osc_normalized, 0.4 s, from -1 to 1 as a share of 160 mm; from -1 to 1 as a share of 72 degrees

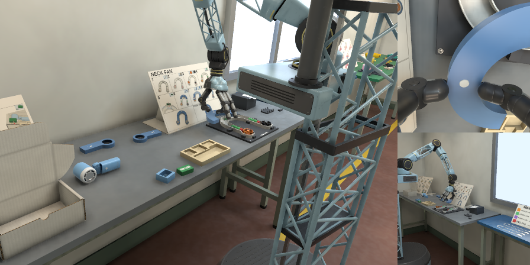R 563 -15 85, -15 12 -98, -94 -31 10, 33, tips 0 -29 158, 30 106 171, 0 27 160, -30 103 172. Base. Camera -572 961 626, 72 -57 -40, -59 -80 7

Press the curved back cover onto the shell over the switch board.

[0.069, -0.604, -0.044, 0.001, 0.001, -0.008, 0.76, 0.000, 0.000, 0.000, 0.000, 0.000, 0.000, 0.000, 0.000, 0.000, 0.000, 0.000, 0.000, 0.000, 0.000, 0.000]
